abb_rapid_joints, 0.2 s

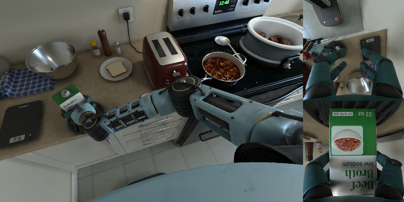R joints 61 -5 -106 76 -8 -55 6, 509 200 112, 79 45 -42, -50 87 0, 79, tips 19 -48 131, 19 47 131, -19 46 131, -19 -49 132. L joints 130 75 -117 106 -78 99 106, 429 373 327, 0 0 -100, 24 97 0, 34, tips 19 25 131, 19 -25 131, -19 -25 131, -19 25 131. Torso joints 873. Camera 118 -19 644, 51 -16 -85, -30 -96 0
T_ROB_R: MoveAbsJ [61.2,-4.8,-105.6,76.0,-8.2,-54.9,5.6], vmax, fine, tool0;
T_ROB_R: g_MoveTo 79.0;
T_ROB_R: Set_thumb [18.9,-48.4,130.9];
T_ROB_R: Set_index [18.6,46.9,131.4];
T_ROB_R: Set_middle [-18.6,46.5,131.4];
T_ROB_R: Set_ring [-18.6,-48.6,131.7];
T_ROB_L: MoveAbsJ [129.6,74.7,-117.0,105.6,-77.5,98.6,105.6], vmax, fine, tool0;
T_ROB_L: g_MoveTo 33.8;
T_ROB_L: Set_thumb [18.7,25.0,130.8];
T_ROB_L: Set_index [18.6,-25.0,130.9];
T_ROB_L: Set_middle [-18.6,-24.9,131.1];
T_ROB_L: Set_ring [-18.6,24.5,131.0];
Set_torso [873.3];

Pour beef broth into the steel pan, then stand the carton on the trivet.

T_ROB_R: MoveAbsJ [61.4,-4.8,-105.4,76.3,-7.5,-55.1,4.9], vmax, fine, tool0;
T_ROB_R: g_MoveTo 64.3;
T_ROB_R: Set_thumb [18.8,-9.7,124.5];
T_ROB_R: Set_index [18.6,-13.0,108.5];
T_ROB_R: Set_middle [-18.6,-13.3,108.5];
T_ROB_R: Set_ring [-18.6,10.7,112.8];
T_ROB_L: MoveAbsJ [129.6,74.6,-117.0,105.4,-77.5,98.6,105.5], vmax, fine, tool0;
T_ROB_L: g_MoveTo 34.0;
T_ROB_L: Set_thumb [18.7,25.2,130.8];
T_ROB_L: Set_index [18.6,-25.2,130.8];
T_ROB_L: Set_middle [-18.6,-25.0,131.0];
T_ROB_L: Set_ring [-18.6,24.7,131.0];
